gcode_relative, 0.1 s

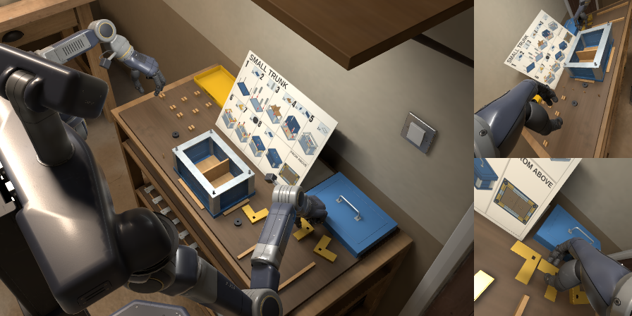R 582 -144 36, -7 0 -100, 100 0 -7, 22, tips 15 27 124, 24 64 126, 6 65 124, -10 40 66, -22 39 60. L 415 452 218, 0 0 -100, -76 65 0, 33, tips 15 -22 124, 24 -70 125, 6 -71 125, -10 -40 66, -21 -39 60. Base. Camera -33 -646 1222, 38 53 -76, 81 -59 0

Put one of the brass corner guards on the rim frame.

T1 G91 G1 X0.0 Y0.0 Z0.0 A0.0 B0.0 C0.0 S5.7
T1 M100 (thumb) 0.2 4.9 -0.9
T1 M100 (index) -0.1 -1.1 -0.9
T1 M100 (middle) 0.0 -1.4 -0.1
T1 M100 (ring) 0.0 0.1 -2.4
T1 M100 (little) 0.0 0.0 -2.0
T2 G91 G1 X0.0 Y0.0 Z0.0 A0.0 B0.0 C0.0 S33.1
